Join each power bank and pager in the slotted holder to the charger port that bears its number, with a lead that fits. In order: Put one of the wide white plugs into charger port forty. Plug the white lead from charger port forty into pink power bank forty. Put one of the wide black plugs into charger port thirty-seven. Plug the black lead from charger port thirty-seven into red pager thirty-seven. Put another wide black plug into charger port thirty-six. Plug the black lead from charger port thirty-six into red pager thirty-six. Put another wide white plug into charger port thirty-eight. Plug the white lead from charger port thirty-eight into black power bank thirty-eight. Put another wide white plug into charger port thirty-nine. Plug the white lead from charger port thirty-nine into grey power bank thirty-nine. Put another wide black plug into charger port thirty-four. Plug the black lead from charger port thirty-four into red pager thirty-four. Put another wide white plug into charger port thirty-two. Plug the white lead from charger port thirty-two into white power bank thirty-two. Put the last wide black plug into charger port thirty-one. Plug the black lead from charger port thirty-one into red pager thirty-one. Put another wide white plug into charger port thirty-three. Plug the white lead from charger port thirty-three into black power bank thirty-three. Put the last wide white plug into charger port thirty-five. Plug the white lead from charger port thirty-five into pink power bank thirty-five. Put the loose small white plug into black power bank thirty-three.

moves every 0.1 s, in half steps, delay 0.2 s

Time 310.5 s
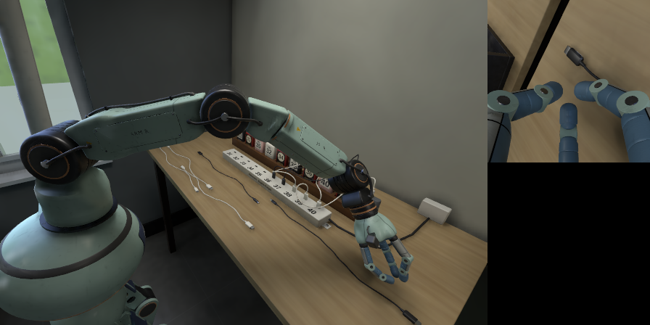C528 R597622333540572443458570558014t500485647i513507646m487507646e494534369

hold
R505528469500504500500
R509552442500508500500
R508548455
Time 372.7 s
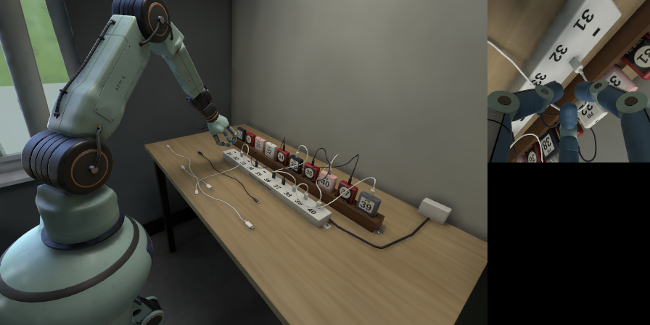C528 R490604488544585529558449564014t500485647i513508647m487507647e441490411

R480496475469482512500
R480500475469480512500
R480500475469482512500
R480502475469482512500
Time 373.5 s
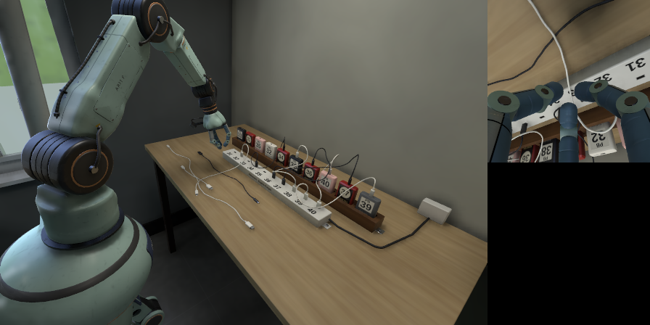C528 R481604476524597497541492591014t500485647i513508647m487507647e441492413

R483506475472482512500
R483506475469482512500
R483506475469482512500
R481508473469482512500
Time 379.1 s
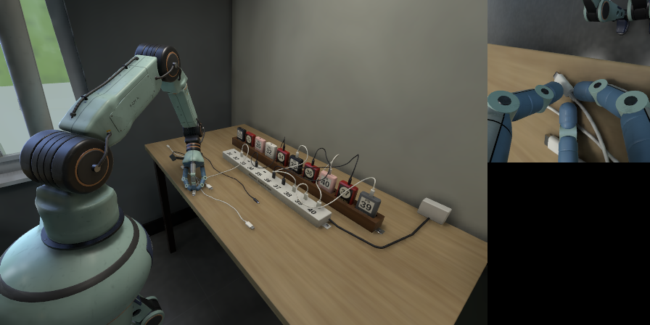C528 R458633438510571430490571570013t500485647i513507646m487507646e440518433

R503510494
Rm496505502
Ri503506502
Ri504507502m496507502
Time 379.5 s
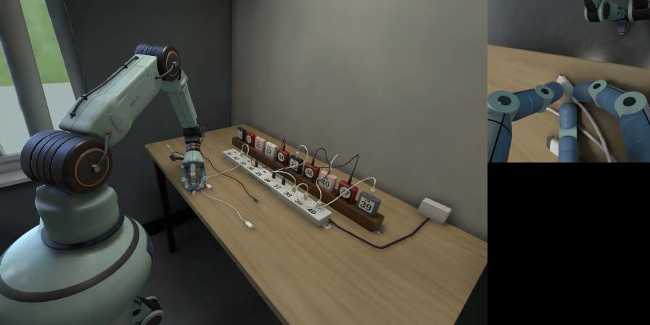C528 R458633437510571430490571570012t500485647i512506646m487506647e440518433

hold
Rt500505500i498502502m503502502
Ri497500501m504500501
R500510497t500505500i496499501m504499501
R500510497t500505500i495499500m505499500
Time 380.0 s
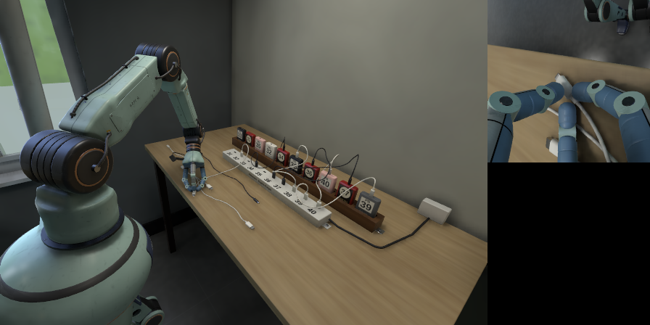C528 R458633437510571430490571570009t500488647i511505646m488505647e440518433

R501508499t500505500i496500501m505500501
R501508499m505500500
Rt500501499i500503500m506500500
Rm507500500
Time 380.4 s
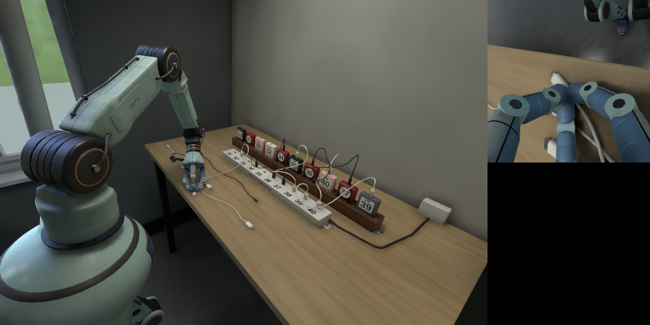C528 R458634437510571430490571570000t500491648i507501647m492501647e440518433

hold
Rt500508497i493500498m507500497
Rt500510496i491499497m508500495
hold
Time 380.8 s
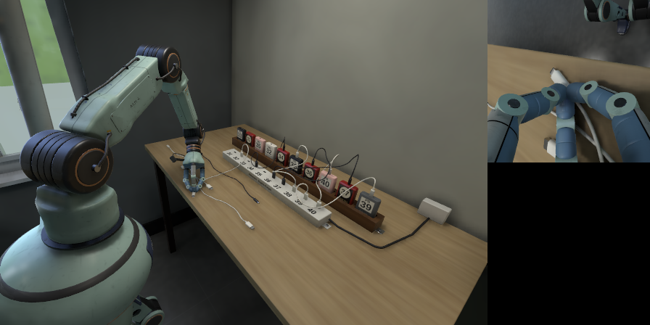C528 R458634437510571430490571570000t500491648i508501646m495499647e440519433

Ri491499496m508499495
hold
R501504499
R501498499
R501490499
R501484499i492497496
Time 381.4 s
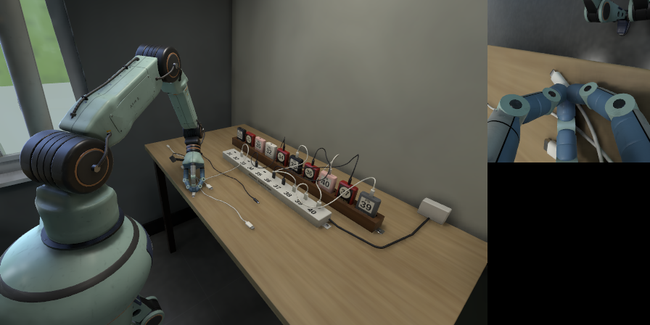C528 R458634437510570430490571570000t500491648i507502646m494501647e440519433

R500476500
R500468500
R500458500
R500450500
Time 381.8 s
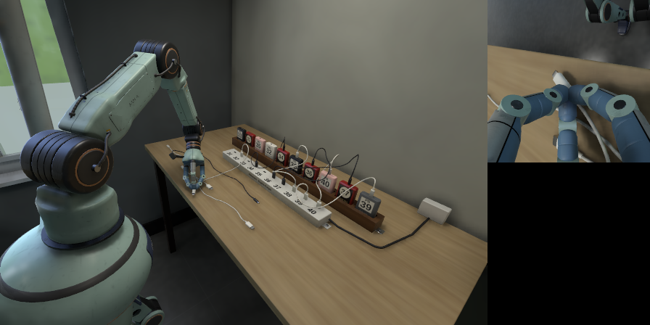C528 R458630437510571430490571570000t500492648i506503646m494502647e440516432

R500452500
R499470499
hold
hold
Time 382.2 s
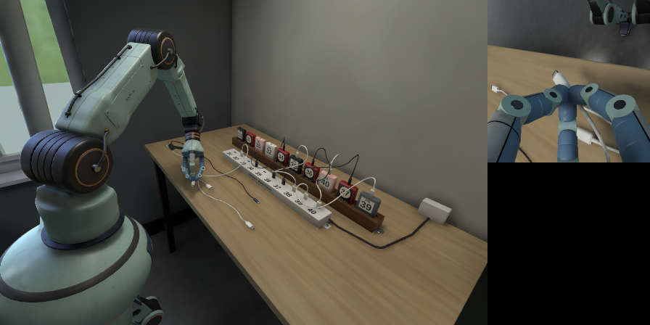C528 R458620437510571430490571570000t500492648i506503646m494502647e439508428

hold
R509480508513508496500
R517460514525514488500
R520452514530516487500
R520454514530518487500
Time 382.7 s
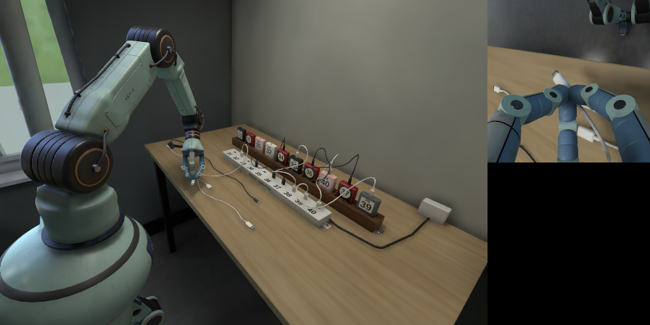C528 R459618438509573432493568573000t500492648i506503646m494502647e439506426

R520456517530518487500
R521454518530516487500
R523456517530516487500
R524456518530518487500
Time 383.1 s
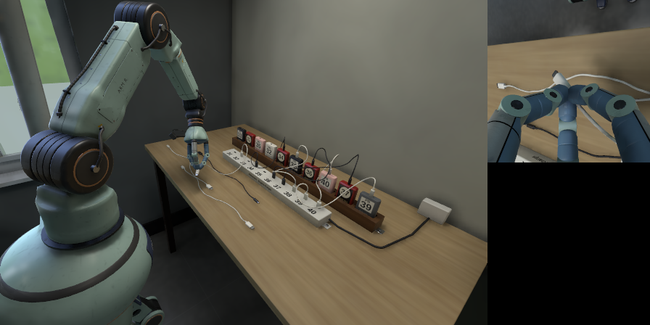C528 R464607442510587451511548587000t500492648i506503646m494502647e439491412

R528458522530518487500
R533460527531516486500
R538460529531516486500
R544460535530516487500
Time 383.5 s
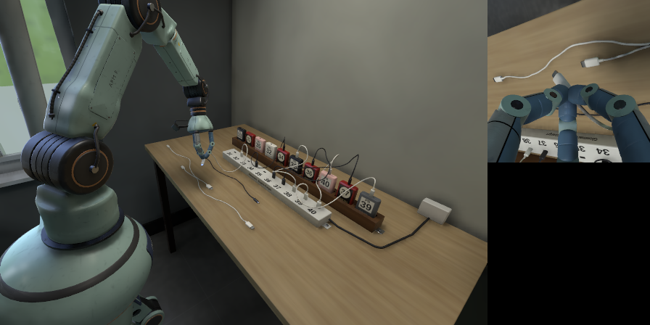C528 R470598447514594470527526593000t500492648i506503646m494502647e437483402

R551464539530516487500
R558466546531518486500
R563468548531518486500
R564468549530516487500
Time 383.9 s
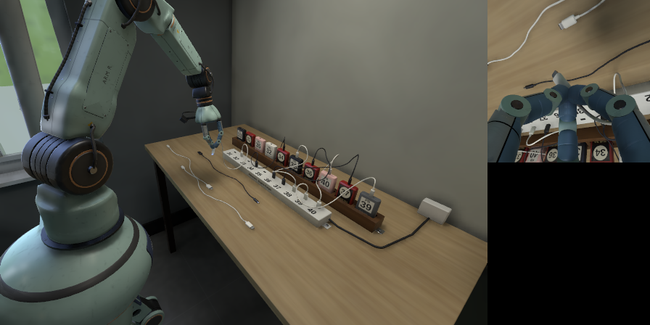C528 R480590456521597490539501592000t500492648i506503646m494502647e438480397

R564468549530516487500
R566468550531518486500
R566472550531518486500
R566476553531516486500
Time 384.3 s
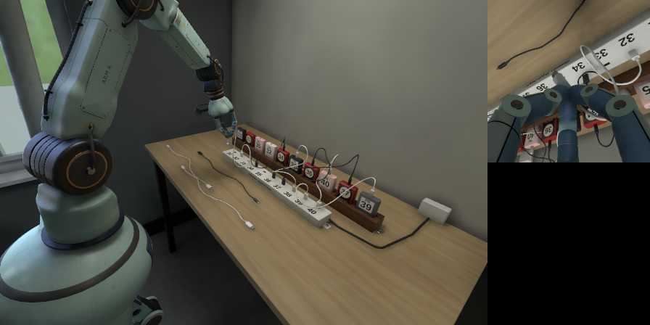C528 R492584465529595505549480585000t500492648i506503646m494502647e440480396

R573486557531516486500
R577498559531516486500
R580512562530516487500
R578524560525514488500
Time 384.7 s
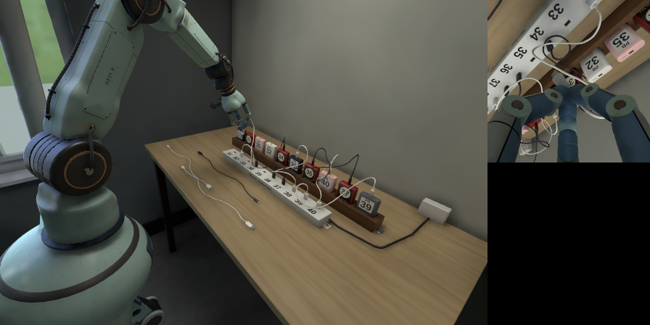C528 R510579479542588524556454569000t500493647i506503646m494502647e445484399

R577538559523512488500
R575550557521510490500
R567566549515506493500
R553574538508504494500
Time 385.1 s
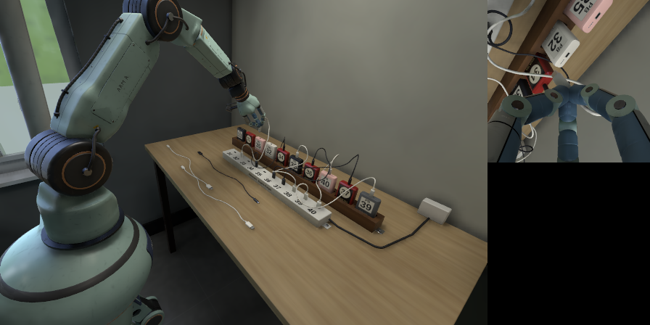C528 R527584492551579534559439553000t500493647i506503647m494502647e454495409

R528552522
R507518507501500499500
hold
hold
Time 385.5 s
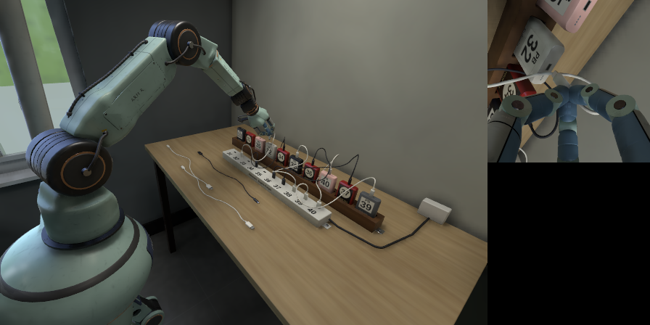C528 R536596499555575537558434548000t500493647i506503647m494502647e459504414

hold
hold
hold
hold
